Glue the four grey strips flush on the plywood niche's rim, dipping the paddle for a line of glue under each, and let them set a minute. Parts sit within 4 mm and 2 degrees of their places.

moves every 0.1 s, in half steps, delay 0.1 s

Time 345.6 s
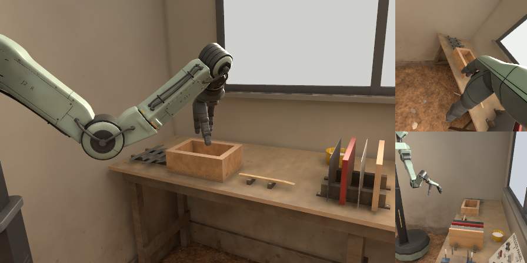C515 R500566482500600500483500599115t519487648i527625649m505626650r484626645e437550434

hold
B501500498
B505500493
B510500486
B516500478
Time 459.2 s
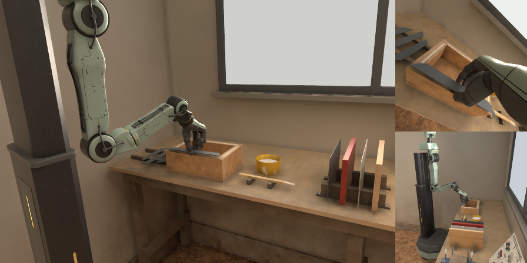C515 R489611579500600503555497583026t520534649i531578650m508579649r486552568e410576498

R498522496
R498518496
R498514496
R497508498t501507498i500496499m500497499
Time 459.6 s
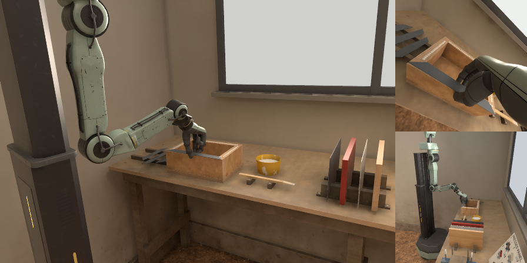C515 R488615579501600504555497583025t521534648i531578650m508579649r486552568e409576497

R498500499t500502500i500499500m500499500
R502494501t500499500i500501500m500499500
Rt500499500m500501500
Rt500499500i500501500
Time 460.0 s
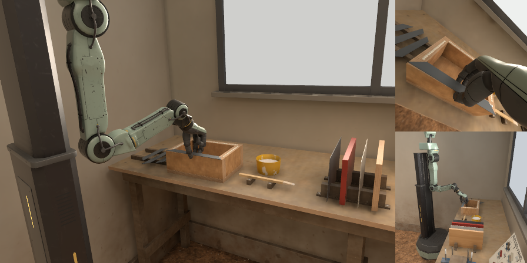C515 R489615579500600503555497583028t520532649i531579650m508579650r486552568e409576497

Ri500501500m500501500
Rt500497500i500503500m500503500
Rt500496500i500504500m500504500
Rm500503500
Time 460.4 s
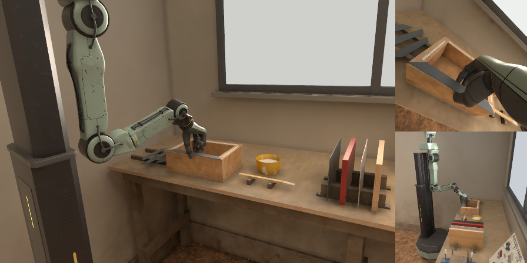C515 R489614579500600503555497583032t520530649i531581650m508582650r486552568e409576497

Ri500503500r500498505
R500496500r500499506
R501484498t499500500m500501500r500499506
R507474495500500503500r500499506
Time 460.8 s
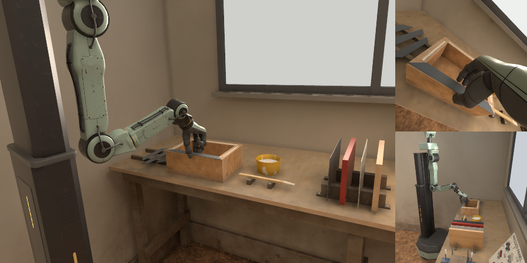C515 R489614579500600503555497583037t520528649i531584650m508584650r486551573e410576497

R525476481504500508500r500498505
R545484469507498513500r500498505
R559490457509496517500
R568490452510496520500
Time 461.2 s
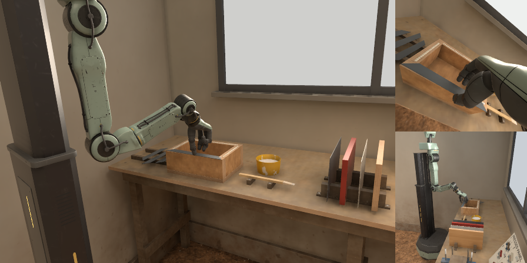C515 R495609574493599508555498584038t519528649i531585650m508585650r486548579e413576500

R570490450508496522500
R566492452508496519500
R548498464506498515500
R526508480504500508500
